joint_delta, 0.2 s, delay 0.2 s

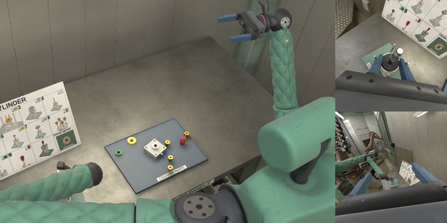R joints 42 18 1 111 -79 86 -24, 731 -159 681, 7 99 -7, 100 -8 -6, 110. L joints 77 69 -117 119 20 -74 -61, 644 484 130, 50 44 -74, 66 -75 0, 44. Torso joints 833. Base. Camera -383 644 1656, 60 -33 -73, -37 -92 12

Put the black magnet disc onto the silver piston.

R499500500500500500499500 L494499504498500501500510 B500500500
